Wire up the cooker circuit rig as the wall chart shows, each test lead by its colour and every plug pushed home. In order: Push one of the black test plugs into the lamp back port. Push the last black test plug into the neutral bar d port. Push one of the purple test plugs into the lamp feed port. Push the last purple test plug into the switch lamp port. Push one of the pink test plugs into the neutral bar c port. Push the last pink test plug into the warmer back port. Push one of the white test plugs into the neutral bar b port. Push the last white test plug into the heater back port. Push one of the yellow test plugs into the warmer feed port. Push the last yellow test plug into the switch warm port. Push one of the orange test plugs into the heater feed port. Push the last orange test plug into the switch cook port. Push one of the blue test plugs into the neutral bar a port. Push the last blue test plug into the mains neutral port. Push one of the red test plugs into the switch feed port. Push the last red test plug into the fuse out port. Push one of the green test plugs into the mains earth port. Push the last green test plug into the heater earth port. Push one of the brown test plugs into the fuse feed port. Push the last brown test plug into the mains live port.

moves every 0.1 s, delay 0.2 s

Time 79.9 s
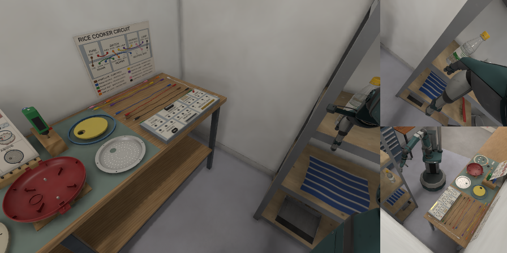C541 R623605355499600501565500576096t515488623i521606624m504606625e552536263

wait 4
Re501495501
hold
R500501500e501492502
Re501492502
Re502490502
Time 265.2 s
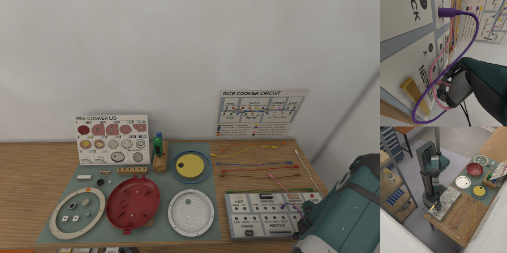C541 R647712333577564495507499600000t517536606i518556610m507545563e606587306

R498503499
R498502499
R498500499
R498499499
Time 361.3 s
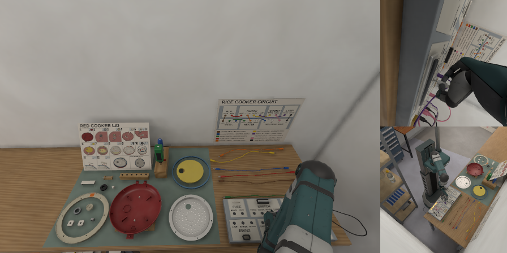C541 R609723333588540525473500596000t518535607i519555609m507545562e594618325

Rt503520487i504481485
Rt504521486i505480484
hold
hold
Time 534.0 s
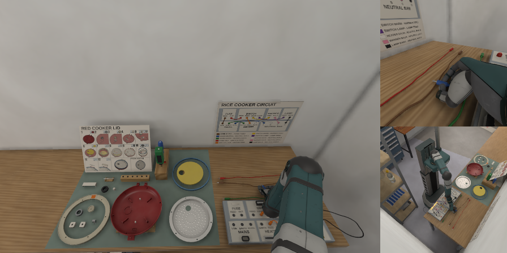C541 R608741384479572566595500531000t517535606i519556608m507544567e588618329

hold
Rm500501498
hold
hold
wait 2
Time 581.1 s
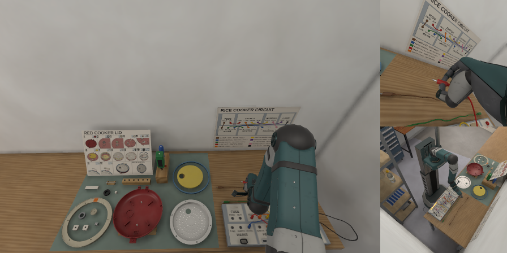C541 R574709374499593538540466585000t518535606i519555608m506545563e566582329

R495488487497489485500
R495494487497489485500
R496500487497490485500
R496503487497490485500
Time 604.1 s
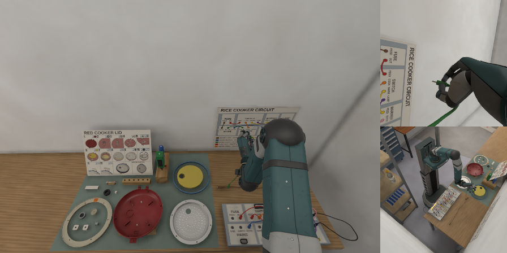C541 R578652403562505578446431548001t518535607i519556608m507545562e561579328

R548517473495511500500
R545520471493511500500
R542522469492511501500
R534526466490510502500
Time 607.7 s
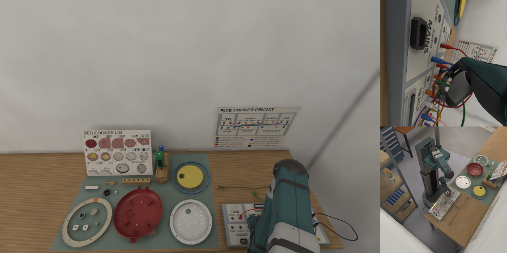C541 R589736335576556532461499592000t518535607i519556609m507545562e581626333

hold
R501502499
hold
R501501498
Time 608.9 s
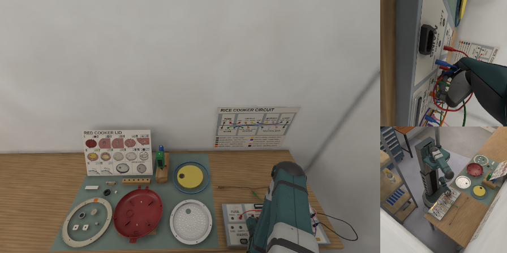C541 R588737333576557532461499592000t518535607i518556609m507545562e581629332

hold
hold
R501501501
hold
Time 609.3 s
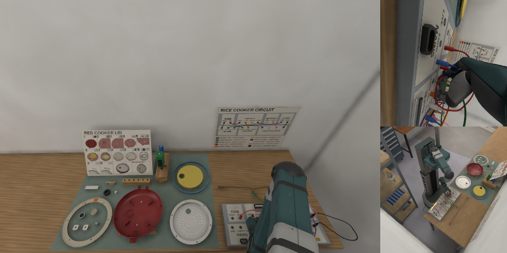C541 R589738334576557532461499592000t518535607i519556609m507545562e581629332

hold
R502502500498503505500
R502504499496505509500
R501505498496504507500
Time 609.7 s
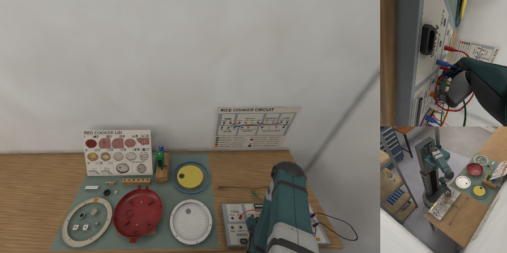C541 R589738334576557532461499592000t518535607i519556609m507545562e581627333

R501507498
R501509498
R501511498
R501511498
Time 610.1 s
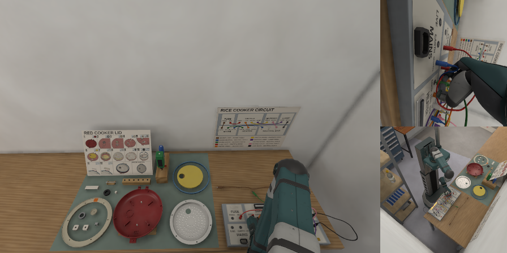C541 R589739333572564527465499594000t516536607i518556609m507545562e582626333

R501510499
R501507499
R501504499
R501502499
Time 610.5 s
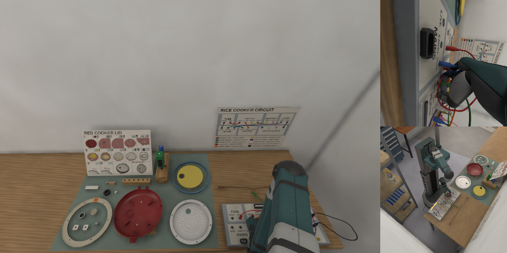C541 R588741334572564527465499594000t514536606i518556609m507545562e581627333

R501501499
R501500499
R501499499i505478483
hold
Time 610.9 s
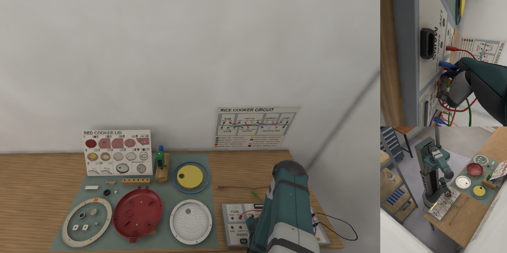C541 R588741333572564527465499594000t514536606i518556609m507545562e581627332

hold
R501500499
Ri505478483
Rt504515490i503485488m500499503
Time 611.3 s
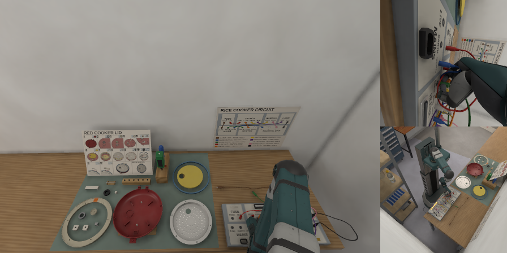C541 R588741333572564527465499594000t515536607i518556610m507545562e581626332

Rt503503497i501499495m500498507
Rt502494500i499509498m500500508
Rt502492500i498511498m500500509
R501500500t501491502i498511500m500500503
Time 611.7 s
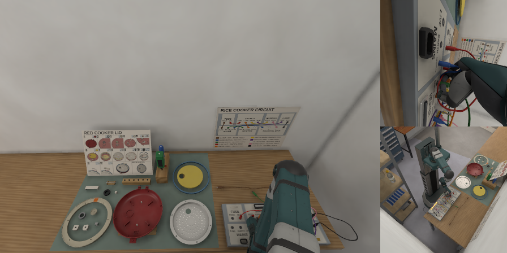C541 R588741333572564527465499594000t516535606i519557608m507543567e581626332

Rt500496500i498509500m500500502
Ri499507501m500500502
Ri499506501
hold
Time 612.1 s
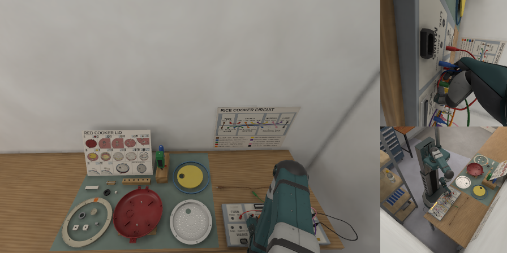C541 R588741333572564527465500594013t517527607i518565606m507544572e581627333

hold
R504497502i499504501
R505494503i499504502
R505492503i499503502
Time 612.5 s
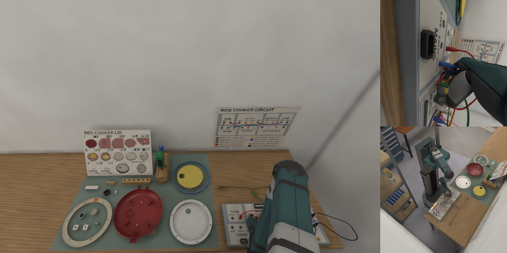C541 R588740333572564527465500594013t517527606i517567607m507544574e581626333

R505493502
Rt500505500i500496500
R503498501i500495499
Ri500494499
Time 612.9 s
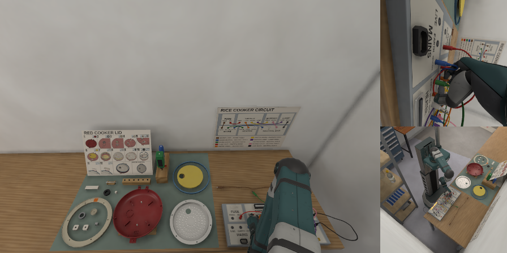C541 R589738333572564526465501594013t517528606i517568608m507544575e582624332

Ri500495500
Ri500495500
Rt500497500i500495500
Rt500495500i500495500
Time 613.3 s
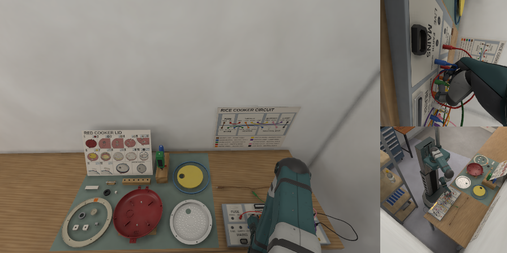C541 R589738333572564526465501594005t517533606i518560608m507544574e582623332

Ri500495500
Ri500498500
Rt501506498i501497497m500500499
Rt501514495i502491494m500500497
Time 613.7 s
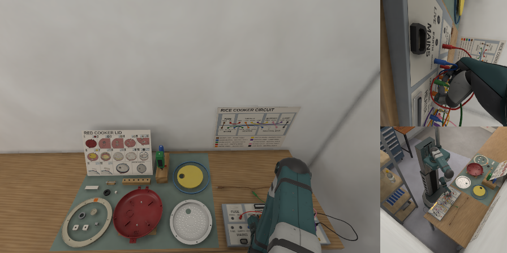C541 R590738333572564526465501594007t517528606i519556608m507544574e582623332

Rt502520491i503485489
Rt503519490i504483488m500500497
Rt503519489i504481487m500500497
Rt502518490i503482488m500500497
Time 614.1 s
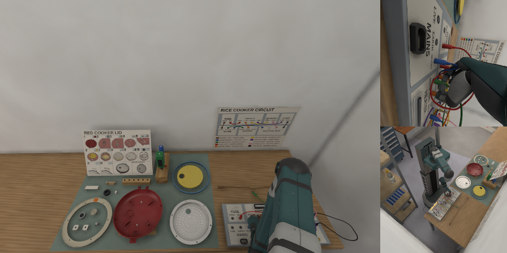C541 R590738333572564526466500594001t518534606i519556608m507544572e582623332

Rt502519489i504481487m500500497
Rt503520488i505479486m500500497
Ri505479485m500500497
Rm500500497
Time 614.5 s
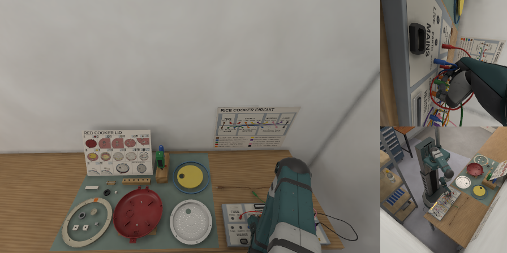C541 R590738333572564526466500594000t517535606i519556609m507544568e582623332

hold
Ri505478484m500500497
hold
hold
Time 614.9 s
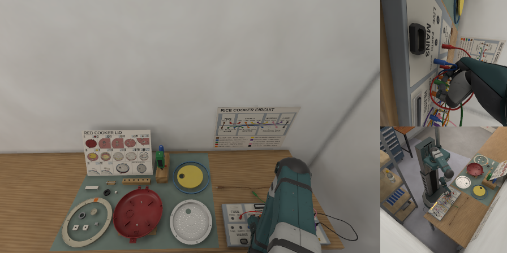C541 R590738333572564526466500594000t517535606i518556609m507544564e582623332

hold
R501502500
R501504500t503521487m500501500
R501506500
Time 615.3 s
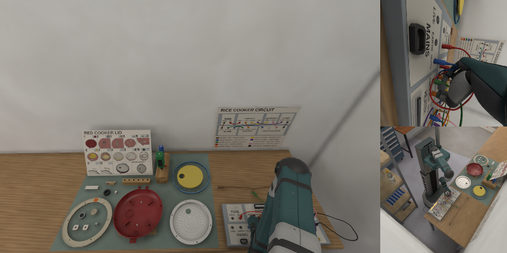C541 R590738334572564526466500594000t517535606i519555609m507544563e582623332

R501509499
R501510499
R501510499
R501509500
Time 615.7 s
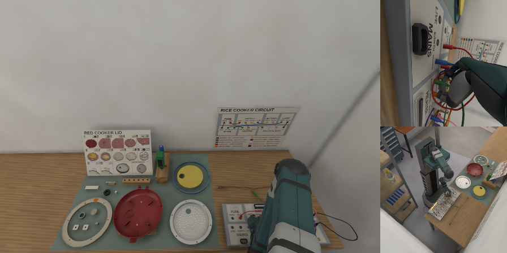C541 R590739334572564527466500594000t515535606i518555609m507545563e582625332

hold
hold
hold
hold
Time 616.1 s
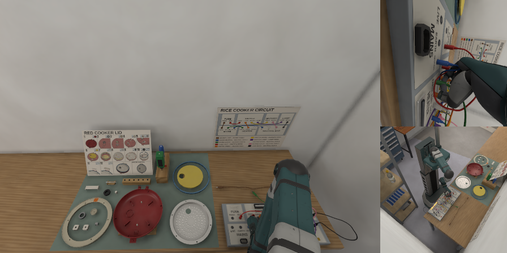C541 R589740334572564527466499594000t514535606i518556609m507545563e582625333

R502506499
R502504499
R502503499
R502501499
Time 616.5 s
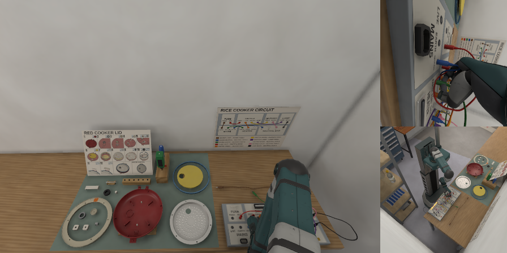C541 R589740334572564527466500594000t514536606i518555609m507545563e582625332

R502500499
R501500500
R501500500
hold
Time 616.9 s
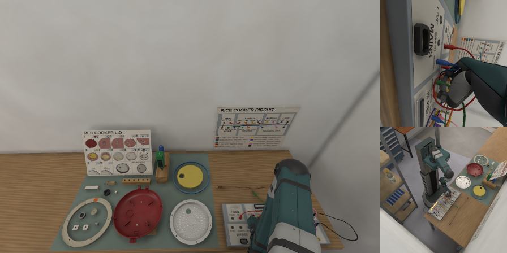C541 R589739333572564526466500594000t515535606i518555609m507545563e582625332

hold
hold
R501499499
R501497499
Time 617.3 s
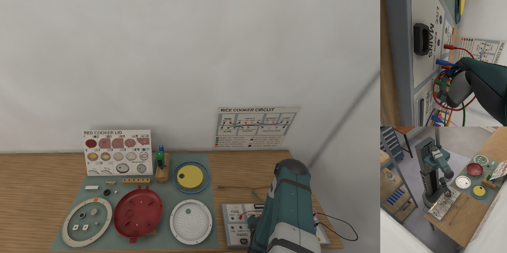C541 R590739334572564526466500594000t515535606i519555610m507545563e582625332

R501496500
R501495500
R500493499
R500490500
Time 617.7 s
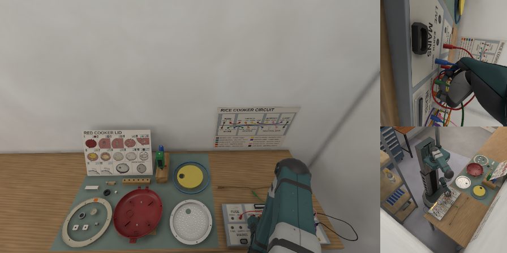C541 R590738333572564526466500594000t517535606i519555610m507545563e582624332

R500484500
R500481499
R500483500
R500486500
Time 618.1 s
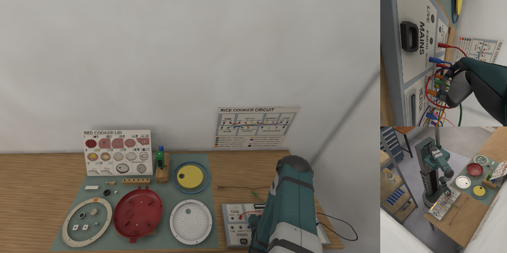C541 R590733333572564526466500594000t517535607i519555610m507545563e582618332

R500492500
hold
hold
R501500500
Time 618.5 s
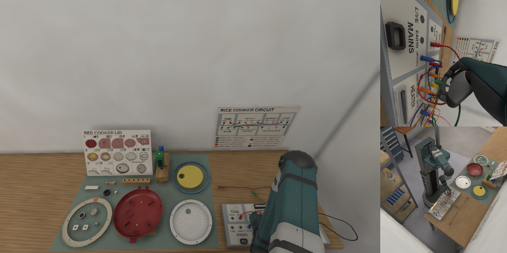C541 R590729333572564526466500594000t517535607i519555610m507545563e582614332

hold
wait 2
R502503501502499497500
R504506503504497493500
R506509504504496489500
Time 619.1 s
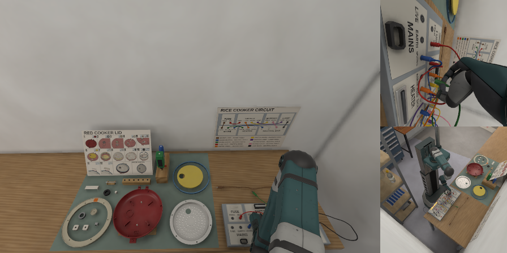C541 R590729334573563527465500594000t517535607i519555610m507545563e583615332

R505512504504496489500
R501513500503497493500
R496512496
R493508494
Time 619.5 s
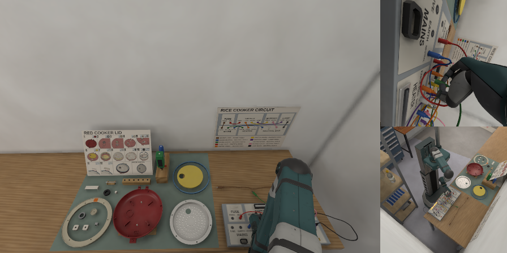C541 R592733335579551534461500592000t517535607i519555610m507545563e583626332

R492503493500498500500
R491501492
R491500492500498500500
R491500493500498500500
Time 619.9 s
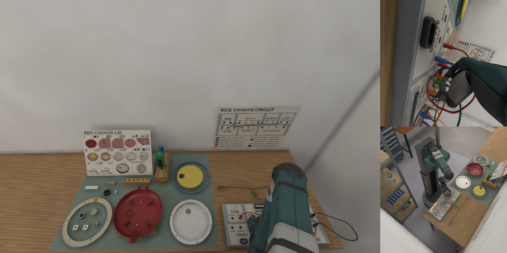C541 R589735332579550535459500591000t517535607i519555610m507545563e581630332

R491500493500498500500
R494498496
R499497500
R505497506
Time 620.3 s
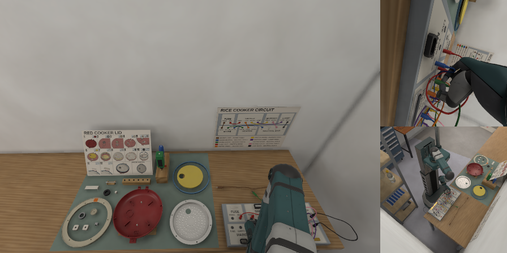C541 R585735330578551537457500590000t517535607i519555610m507545563e579632332

R510498511500501500500
R511500512500502500500
R509501509
R505502505
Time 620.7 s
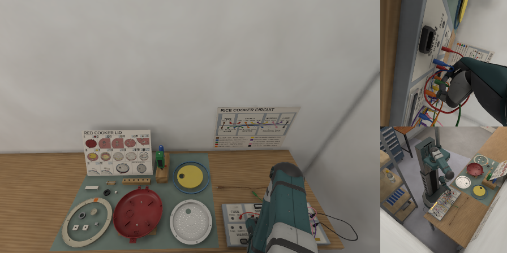C541 R589734333579550536459500591000t517535607i519555610m507545563e581629332

R501503502
R500503500
R500502499
R500502499
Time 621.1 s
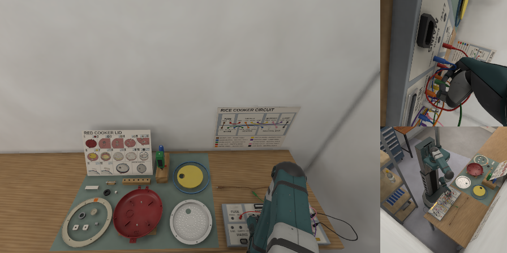C541 R590735335579550536459500591000t517535607i518555610m507545563e581629332

R500502498
R499501498
R499501498
R499502498
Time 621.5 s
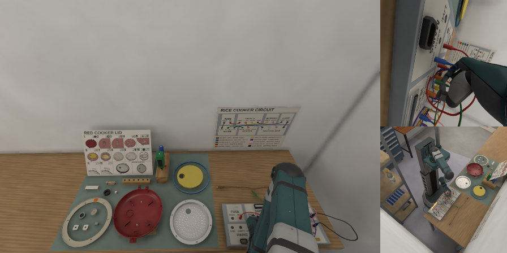C541 R589736334579550536459499591000t517535607i518555610m507545563e581630332

R499502497
R500502499
R501502501
hold
